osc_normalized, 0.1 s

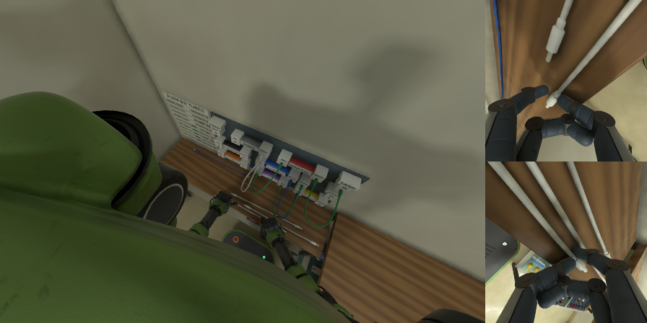R 292 -89 765, 43 -42 -80, 70 -41 59, 0, tips 0 5 137, 12 19 147, -12 -21 98. L 295 295 767, 44 41 -80, -71 -39 -59, 0, tips 0 -4 140, 12 -34 147, -12 20 99. Base. Camera 88 31 1795, 43 24 -87, 49 -87 0

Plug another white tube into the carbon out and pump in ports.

[0.000, 0.000, 0.000, 0.000, 0.000, 0.000, 1.00, 0.000, 0.015, -0.010, 0.000, -0.007, -0.013, 0.000, 0.000, 0.000, 0.000, 0.000, 0.000, 0.000, 0.000, 0.000, 1.00, 0.000, 0.000, 0.000, 0.000, 0.000, 0.000, 0.000, 0.000, 0.000, 0.000, 0.000, 0.000]
